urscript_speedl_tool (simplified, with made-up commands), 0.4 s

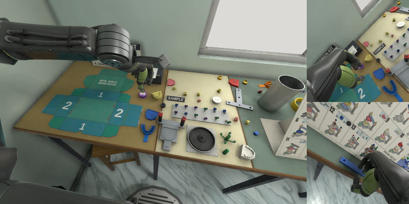R 726 538 71, 0 100 0, 22 0 98, 14, tips 17 26 106, 17 67 108, 6 43 74, -10 40 66, -21 39 59. L -31 335 356, 0 100 0, -35 0 -94, 24, tips 15 -28 125, 24 -66 126, 6 -66 125, -10 -40 66, -22 -39 60. Base. Camera 562, 0 77 64, 100 0 0

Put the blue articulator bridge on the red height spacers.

right: speedl(in_tool([0.001, 0.017, 0.003, 0.00, 0.00, 0.00]), a=5)
right: rq_move(216)
right: set_thumb([0.000, 0.000, 0.000])
right: set_index([0.000, 0.003, 0.000])
right: set_middle([0.000, 0.000, 0.000])
right: set_ring([0.000, 0.000, 0.000])
right: set_little([0.000, 0.000, 0.000])
left: speedl(in_tool([0.000, 0.000, 0.000, 0.00, 0.00, 0.00]), a=5)
left: rq_move(191)
left: set_thumb([0.000, 0.000, 0.000])
left: set_index([0.000, 0.000, 0.000])
left: set_middle([0.000, 0.000, 0.000])
left: set_ring([0.000, 0.000, 0.000])
left: set_little([0.000, 0.000, 0.000])
set_base([0.000, 0.000, 0.000])
